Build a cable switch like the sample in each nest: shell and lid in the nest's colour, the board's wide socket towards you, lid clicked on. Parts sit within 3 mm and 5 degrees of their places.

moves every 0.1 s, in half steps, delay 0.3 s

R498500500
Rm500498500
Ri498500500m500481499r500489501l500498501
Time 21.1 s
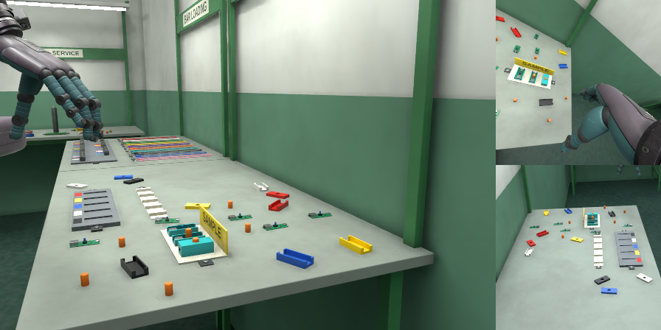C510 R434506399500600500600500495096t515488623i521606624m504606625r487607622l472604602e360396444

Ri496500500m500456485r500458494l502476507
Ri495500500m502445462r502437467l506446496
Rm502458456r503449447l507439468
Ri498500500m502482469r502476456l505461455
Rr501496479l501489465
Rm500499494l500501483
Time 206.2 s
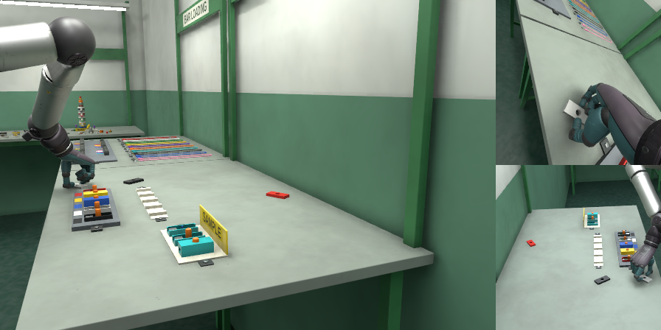C510 R372567558500600500541500591013t517528604i517568607m506544573r490540565l478539559e411467474

R498502496t501505501i501492498m500500497r500500497l500500498
R498484496500498500500t501504501i501493498m500500497r500500497l500500498
R500460490500494500500m500500497l500500498
R517436464500482500500t500499501i500500501m500500497r500501497l500501498e515440446
R537428431500472500500t499492503i498507503m500501505r500500505l500499504e528424405
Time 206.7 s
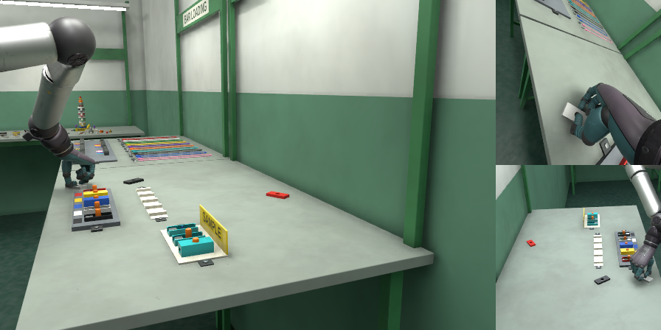C510 R373567558500600500541500591001t518536603i518561605m506544567r490540560l479540555e411467474

R556446399500464500500m500499508r500500505e533426377
R546472419500472500500i499505502m500500506
R523492454r500500502
Rm500500502r500500502l500500502
R498500498m500500502r500500502
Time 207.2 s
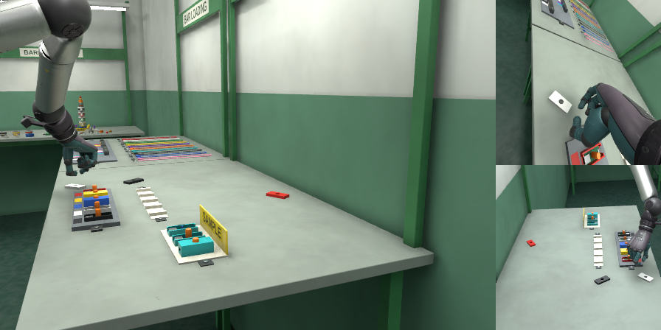C510 R378556548500600500527500596007t517531606i518563607m506544570r490540562l479539556e415454460

Rm500500502
R498498498t500498500i500502500r500500501
R488498512500504500500t499489501i499511500m500500501
R473500531500512500500
R457510557500522500500t499492500
R444522575500530498500e474554597
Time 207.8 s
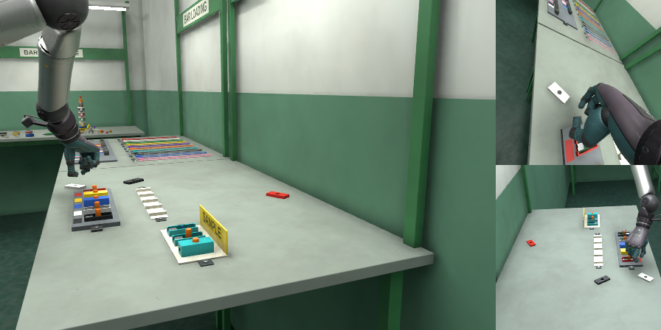C510 R381555543500600500521500598010t517529606i517565608m506544574r490540565l478539559e416451454

R451538565500528498500
R469548537502520498500
R488538512
R496522500
hold
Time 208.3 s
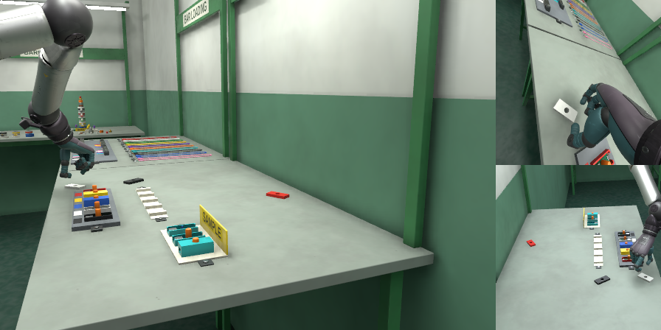C510 R373558555500600499536501593026t516518607i516576608m506543574r490540566l478539559e412459469

R498500498500500500500
hold
hold
hold
hold
hold
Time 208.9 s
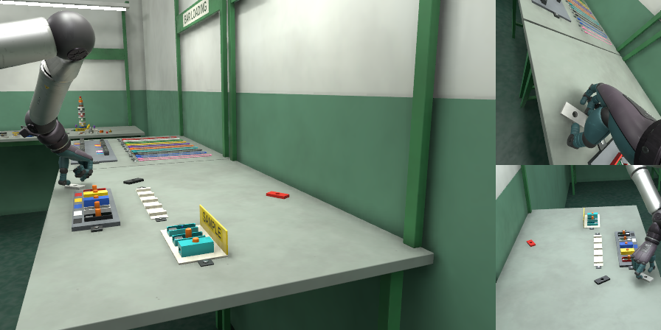C510 R372564556500600500540500592026t516518607i516576608m506543574r490540566l478539559e411464473

R496498500
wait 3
R498512498t500502500i500497500
R498522498t501508500i501494500
R498524498t500503499i500497499m500500499r500500499
R500516500t500503500i500496500m500501500r500501500
Rt501506500i501495500m500500501
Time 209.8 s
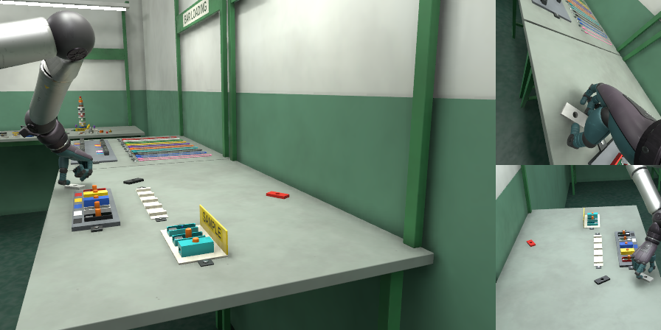C510 R371564557500600500540500592026t516518607i516575608m506543574r490540566l478539559e411464473

R498502498i501495500m500500501r500500501
Rt501502500i501495500
Rt500497499i500499499
Rt499501498i500495498m500500498r500500498l501501499
R498496498t500506497i501493497m500500497r500500497l501501497
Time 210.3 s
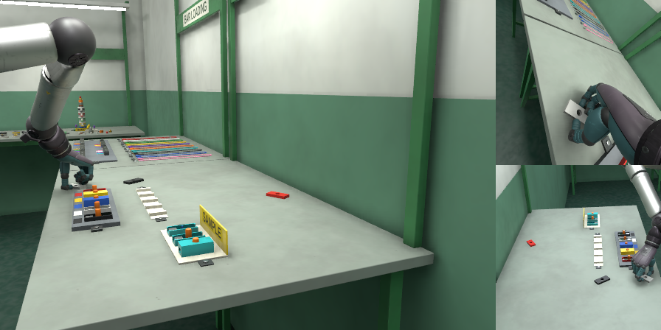C510 R372568557500600500540500592014t517527607i518568608m506544575r490541566l478539559e411467474

R498476498500498500500t500508497i501493497m500500497
R502454492500494500500t501509497i502491497m500500497r500500497e504466480
R519434464500482500500m500500497r500500497l500500498e517442444
R539430433500472500500m500500497l500500498e528424405
R560446399500464500500i501490496m500500497r500500497l500500498e533422373
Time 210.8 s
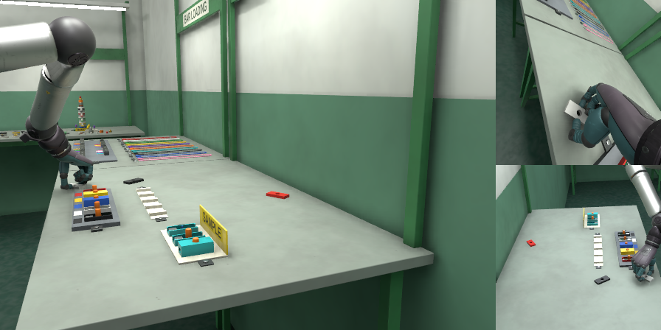C510 R371567557500600500540500592013t517527606i518566607m506544572r490540564l479540557e411466474

R573472379500460500500m500500497r500500497l500501498
R579490368500458502500
R581498366500456502500m500500497r499501498l500501498
R581498364500458502500
R581498364500458500500
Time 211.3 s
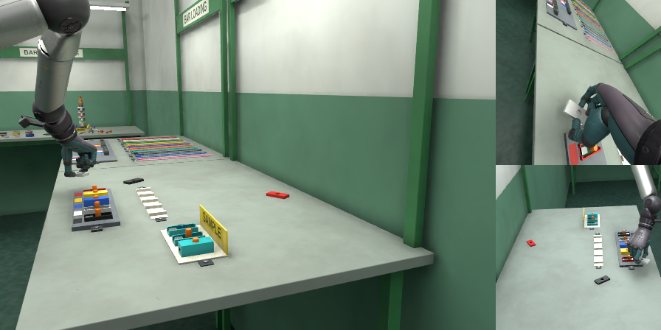C510 R381555542500600500520500598012t518527606i518566608m506544567r491540560l479540554e416451453

R581498364500458502500m500501498r500501499l500501499
R581498366500458502500e450428483
R577500372498460502500
R570502383498464500500t500508497r500501499
R550514415498474500500
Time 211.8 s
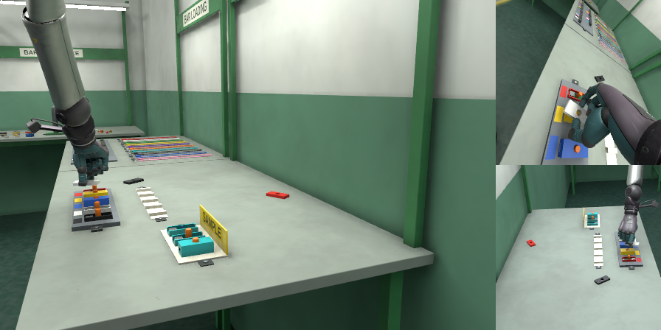C510 R399555512500600501487499599013t518527606i517566608m506544564r490541557l478541552e410432432

R527524449498484500500
R508520478
R502510494
hold
R498500500
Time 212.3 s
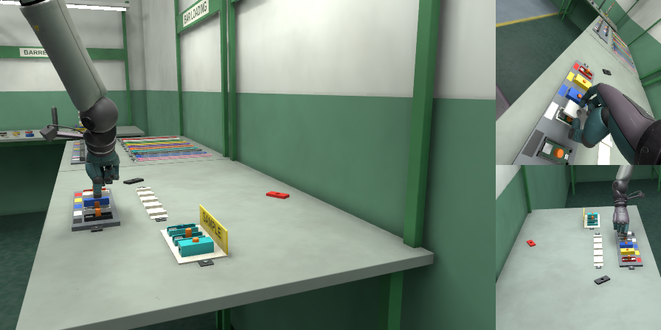C510 R413557490499600500464500593013t518527607i517566608m506545563r490542556l478542551e407428428

hold
hold
R498502500500498500500
R496504500498496500500
R496508500
R496508500500498500500
